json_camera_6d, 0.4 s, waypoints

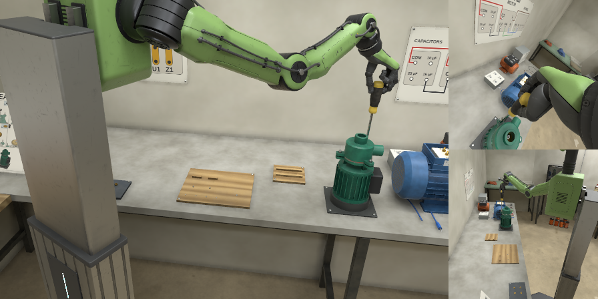R 474 -189 1220, -3 84 53, 99 -4 11, 21, tips 9 27 124, 23 62 125, 5 65 124, -10 43 55. Base. Camera 767, 2 -89 -46
{"arm": {"position": [0.474, -0.189, 1.220], "rotation": [-0.113, -0.534, 0.838, 0.993, -0.038, 0.110], "gripper": 0.021, "thumb": [0.009, 0.027, 0.124], "index": [0.023, 0.062, 0.125], "middle": [0.005, 0.065, 0.124], "ring": [-0.010, 0.043, 0.055]}, "base": [0.000, 0.000, 0.000]}

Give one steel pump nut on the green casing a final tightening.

{"arm": {"position": [0.473, -0.187, 1.218], "rotation": [-0.098, -0.537, 0.838, 0.995, -0.029, 0.098], "gripper": 0.030, "thumb": [0.009, 0.022, 0.124], "index": [0.022, 0.066, 0.125], "middle": [0.006, 0.069, 0.124], "ring": [-0.010, 0.043, 0.056]}, "base": [0.000, 0.000, 0.000]}
